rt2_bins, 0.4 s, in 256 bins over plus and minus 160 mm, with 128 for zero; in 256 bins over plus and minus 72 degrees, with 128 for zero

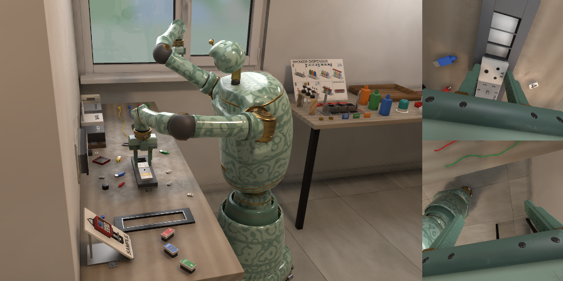R 254 -570 295, 0 0 -100, 0 -100 0, 110. L 522 14 43, 1 0 -100, -100 0 -1, 44. Base. Camera 714 1463 789, -29 -87 -40, -95 29 5

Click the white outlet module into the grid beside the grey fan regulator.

0 128 128 128 128 128 128 0 128 128 118 128 128 128 172 128 128 128
